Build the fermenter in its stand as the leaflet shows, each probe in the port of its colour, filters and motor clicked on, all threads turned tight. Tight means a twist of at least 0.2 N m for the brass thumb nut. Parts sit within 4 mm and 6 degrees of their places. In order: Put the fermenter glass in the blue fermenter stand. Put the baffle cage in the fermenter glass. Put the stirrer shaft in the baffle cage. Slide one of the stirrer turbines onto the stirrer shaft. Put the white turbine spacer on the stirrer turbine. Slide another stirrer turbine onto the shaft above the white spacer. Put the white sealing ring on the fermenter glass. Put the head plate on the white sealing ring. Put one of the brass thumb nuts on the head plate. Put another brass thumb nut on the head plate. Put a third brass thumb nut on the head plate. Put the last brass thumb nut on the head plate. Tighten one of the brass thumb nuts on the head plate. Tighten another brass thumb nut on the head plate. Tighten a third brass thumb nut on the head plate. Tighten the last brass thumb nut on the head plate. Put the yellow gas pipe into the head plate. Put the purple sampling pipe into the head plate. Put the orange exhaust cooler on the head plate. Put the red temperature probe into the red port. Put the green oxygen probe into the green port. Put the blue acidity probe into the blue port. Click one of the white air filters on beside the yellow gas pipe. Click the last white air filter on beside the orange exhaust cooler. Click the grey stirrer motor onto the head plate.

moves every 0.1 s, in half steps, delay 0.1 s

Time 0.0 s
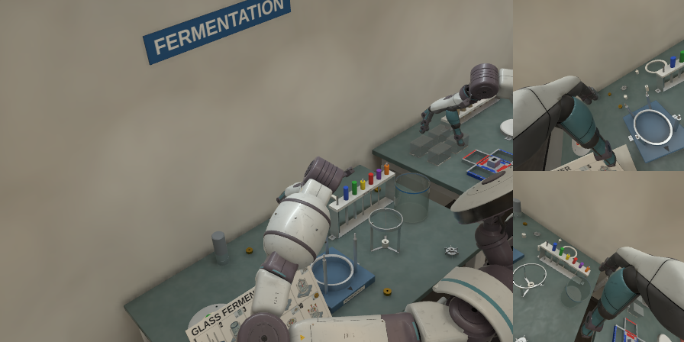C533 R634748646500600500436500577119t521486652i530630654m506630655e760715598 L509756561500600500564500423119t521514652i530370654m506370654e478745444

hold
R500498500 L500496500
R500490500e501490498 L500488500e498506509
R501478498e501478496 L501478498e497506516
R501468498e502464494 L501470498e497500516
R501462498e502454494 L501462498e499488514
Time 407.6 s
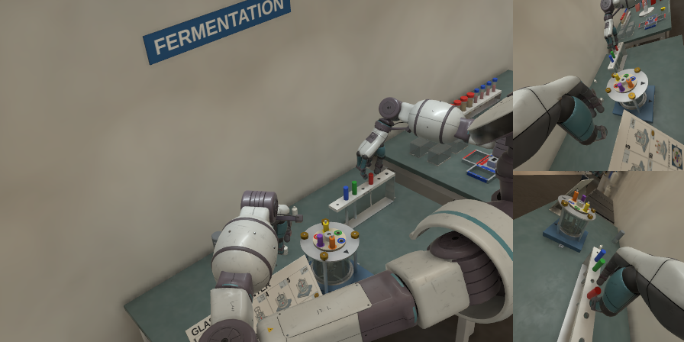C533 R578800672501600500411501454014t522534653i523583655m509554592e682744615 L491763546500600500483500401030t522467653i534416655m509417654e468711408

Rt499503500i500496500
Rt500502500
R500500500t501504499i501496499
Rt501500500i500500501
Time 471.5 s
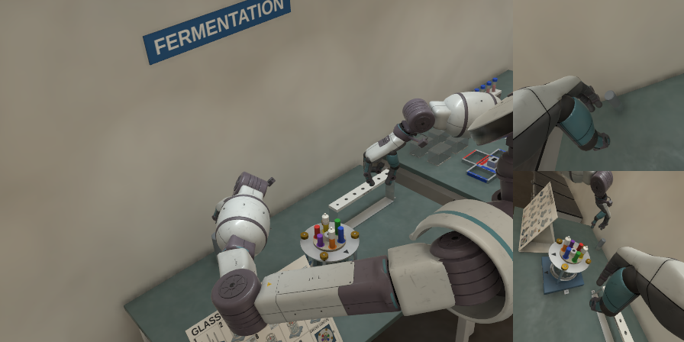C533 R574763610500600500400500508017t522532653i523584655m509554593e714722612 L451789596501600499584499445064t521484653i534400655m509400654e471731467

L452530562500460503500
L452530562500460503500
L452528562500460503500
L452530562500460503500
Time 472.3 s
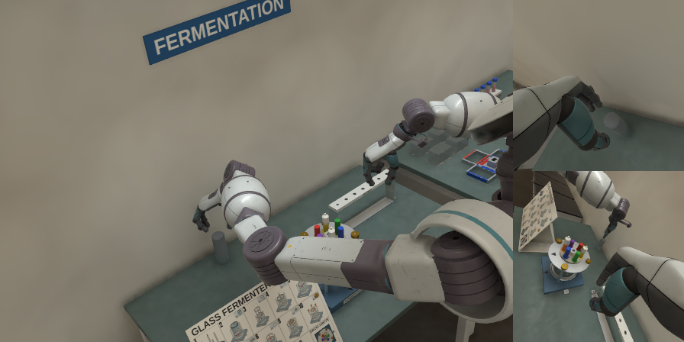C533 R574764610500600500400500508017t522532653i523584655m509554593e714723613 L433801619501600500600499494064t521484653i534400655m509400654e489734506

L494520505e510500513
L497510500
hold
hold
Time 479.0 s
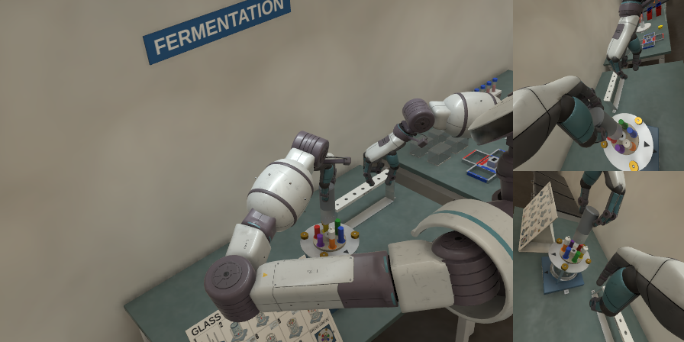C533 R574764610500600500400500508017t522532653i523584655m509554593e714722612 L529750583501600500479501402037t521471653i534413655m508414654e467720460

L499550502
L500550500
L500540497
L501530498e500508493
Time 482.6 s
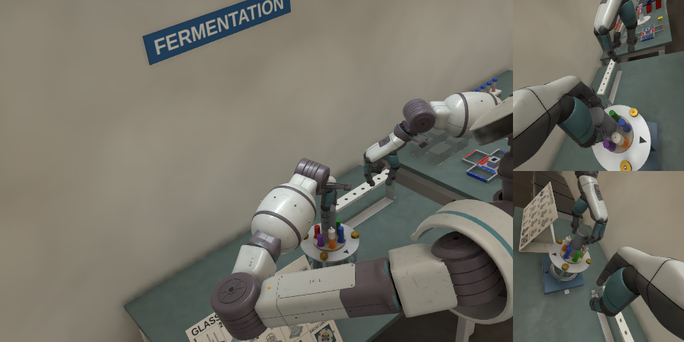C533 R575764609500600500400500508017t522532653i523584655m509554593e714722612 L529769583501600501479501402037t520471653i534413654m509414653e468729457

hold
L500512500500500500500
L498504499t504465489i497517496m499515495
L500502500t501488498i499506499m500506499
Lt500501500i500500499m500501500
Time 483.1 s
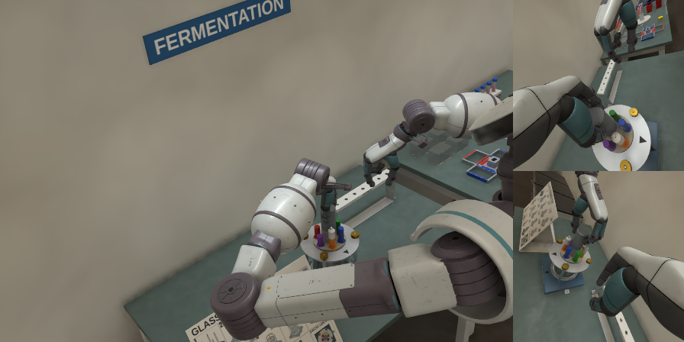C533 R574764610500600500400500508017t522532653i523584655m509554593e714723613 L529769583501600500479501402037t520471653i534413654m509414654e468729457

Li500500499m500500499
Li500499500m500499500
Lt500500499m500499500
Lt500502500i500498500m500497500
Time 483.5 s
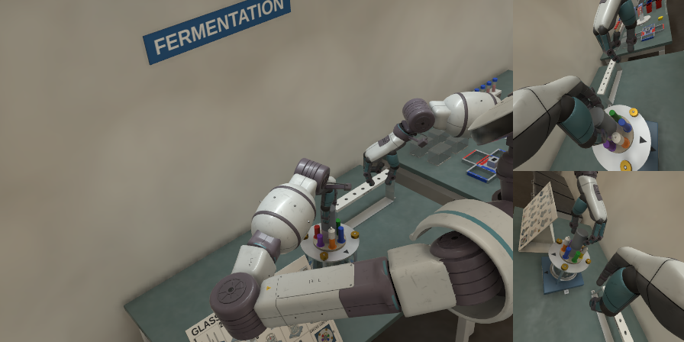C533 R574763610500600500400500508017t522532653i523584655m509554593e714722613 L529769583501600501479501402042t520474653i535411654m509412654e468729457

Lt501507500i500493500m500493500
Li499491500m500491500
Lt501504500i499495500m500495500
Lt501500500i499500500m500499500
hold
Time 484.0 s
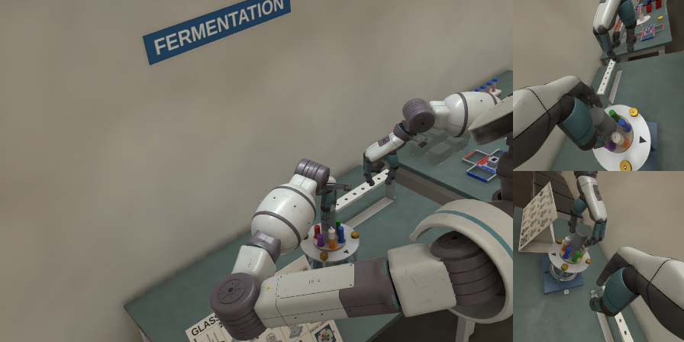C533 R574763610500600500400500508017t522532653i523584655m509554593e714722612 L529769583501600501479501402055t521480653i533404654m509404654e468729457

hold
L498480499
L498458499
L496430495
L491420488
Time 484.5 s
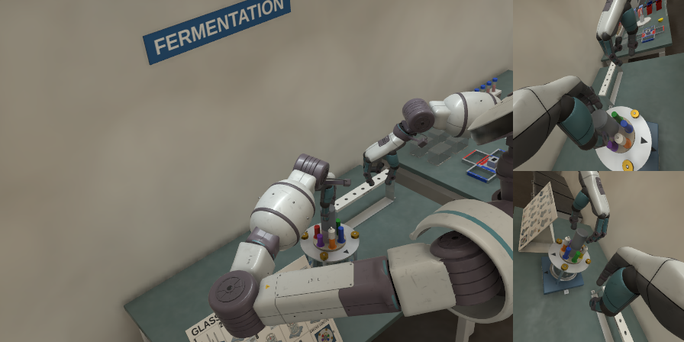C533 R574763610500600500400500508017t522532653i523584655m509554593e714722613 L529762583501600501479501402054t522479653i533405654m509404654e467726457

L465434463500498500500e486458459
L441464439
L421484422500498500500
L419492418500498500500
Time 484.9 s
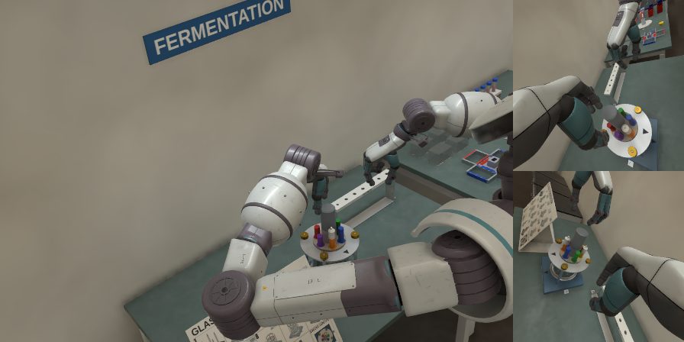C533 R575764610500600500400500508017t522532653i523584655m509554593e714722612 L519752572501600501480501402054t522479653i533405654m509404654e465719444

L419494418499498502500
L421494422497498500500
L425494424497498500500e507470399
L426498425e512468403
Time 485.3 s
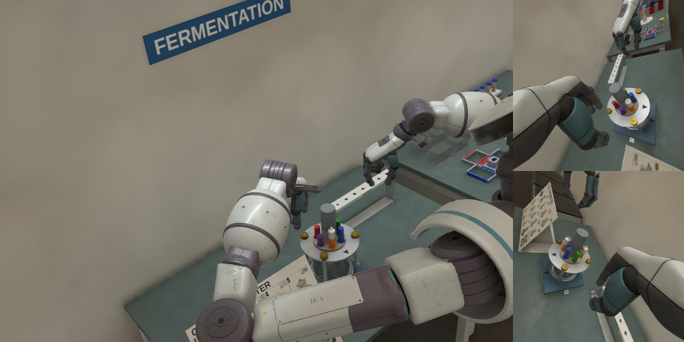C533 R574764610500600500400500508017t522532653i523584655m509554593e714722612 L502751556500600501482501402054t522479653i533405654m509404654e465715422

L436508436499498502500
L451520452
L472530474
L487528490
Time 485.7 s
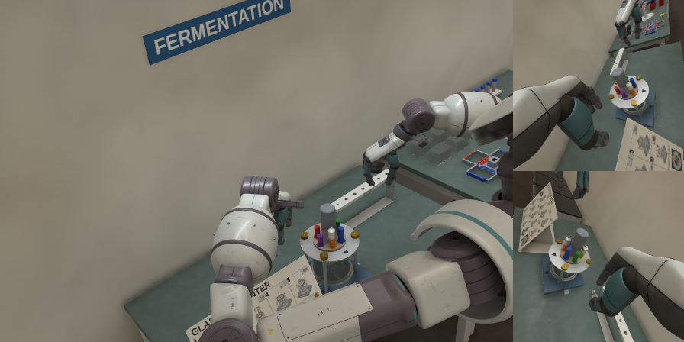C533 R574763609500600500400500508017t522532653i523584655m509554593e714722612 L492754545500600501483501402054t522479653i533405654m509404654e468712408

L497518500
hold
hold
hold
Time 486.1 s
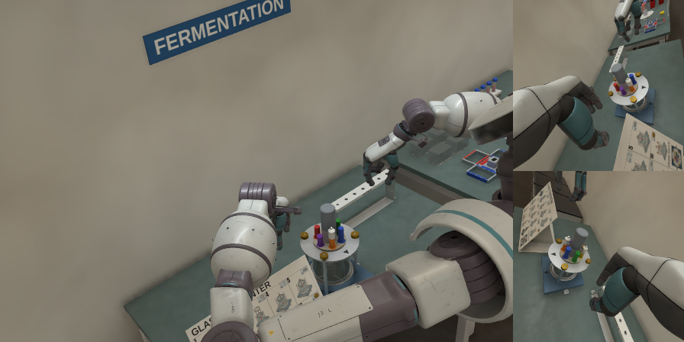C533 R574763610500600500400500508017t522532653i523584655m509554593e714722612 L491756545500600500483500402054t522479653i533405654m509404654e468712408

hold
hold
hold
hold
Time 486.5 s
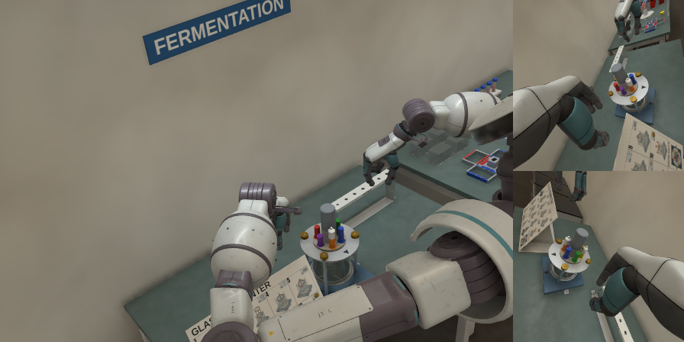C533 R574764610500600500400500508017t522532653i523584655m509554593e714722612 L491756545500600500483500402054t522479653i533405654m509404654e468712408

hold
hold
hold
hold
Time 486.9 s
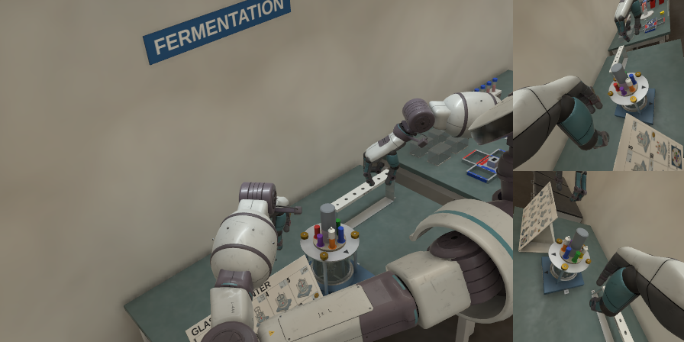C533 R574763610500600500400500508017t522532653i523584655m509554593e714722612 L491756545500600501483500402054t522479653i533405654m509404654e468712408

done
